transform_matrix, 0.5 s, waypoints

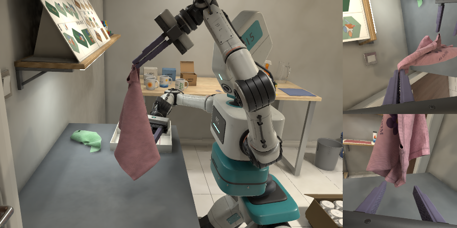R 456 72 154, 40 86 -31, 91 -42 0, 70. L 464 178 483, 74 -3 -67, -67 3 -74, 3. Base. Camera 451 1064 632, -10 -94 -33, -99 9 5
right matrix: 0.130 0.909 0.395 0.456 0.280 -0.416 0.865 0.072 0.951 -0.002 -0.309 0.154; gripper: 0.070
left matrix: -0.041 -0.670 0.742 0.464 -0.999 0.028 -0.031 0.178 0.000 -0.742 -0.670 0.483; gripper: 0.003
base: 0.000 0.000 0.000

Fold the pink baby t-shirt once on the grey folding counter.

right matrix: 0.126 0.913 0.388 0.468 0.291 -0.408 0.866 0.083 0.948 0.004 -0.317 0.143; gripper: 0.050
left matrix: -0.042 -0.671 0.740 0.464 -0.999 0.027 -0.032 0.178 0.002 -0.741 -0.671 0.483; gripper: 0.004
